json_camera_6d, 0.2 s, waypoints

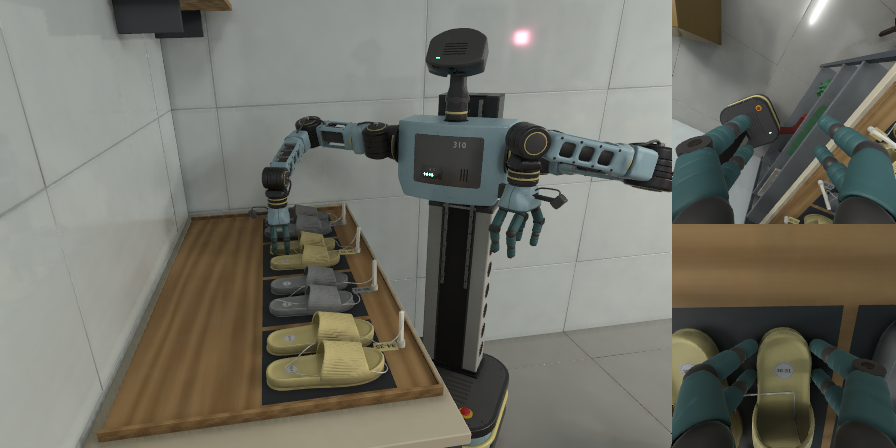R -174 69 1404, 3 93 36, -14 -36 92, 53, tips 19 -35 130, 19 34 131, -19 39 131, -19 -39 131. L 384 41 956, 3 93 36, -78 25 -57, 70, tips 19 43 131, 19 -43 131, -19 -42 131, -19 43 131. Base. Camera 599, -3 -93 -37
{"right": {"position": [-0.174, 0.069, 1.404], "rotation": [-0.989, 0.076, -0.124, -0.143, -0.356, 0.924], "gripper": 0.053, "thumb": [0.019, -0.035, 0.130], "index": [0.019, 0.034, 0.131], "middle": [-0.019, 0.039, 0.131], "ring": [-0.019, -0.039, 0.131]}, "left": {"position": [0.384, 0.041, 0.956], "rotation": [0.621, 0.265, -0.738, -0.783, 0.248, -0.570], "gripper": 0.070, "thumb": [0.019, 0.043, 0.131], "index": [0.019, -0.043, 0.131], "middle": [-0.019, -0.042, 0.131], "ring": [-0.019, 0.043, 0.131]}, "base": [0.000, 0.000, 0.000]}

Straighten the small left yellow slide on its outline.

{"right": {"position": [-0.174, 0.068, 1.404], "rotation": [-0.988, 0.082, -0.132, -0.153, -0.359, 0.921], "gripper": 0.067, "thumb": [0.018, -0.041, 0.131], "index": [0.019, 0.042, 0.131], "middle": [-0.019, 0.042, 0.131], "ring": [-0.019, -0.041, 0.131]}, "left": {"position": [0.385, 0.041, 0.955], "rotation": [0.621, 0.265, -0.738, -0.783, 0.248, -0.570], "gripper": 0.070, "thumb": [0.019, 0.043, 0.131], "index": [0.019, -0.043, 0.131], "middle": [-0.019, -0.043, 0.131], "ring": [-0.019, 0.043, 0.131]}, "base": [0.000, 0.000, 0.000]}
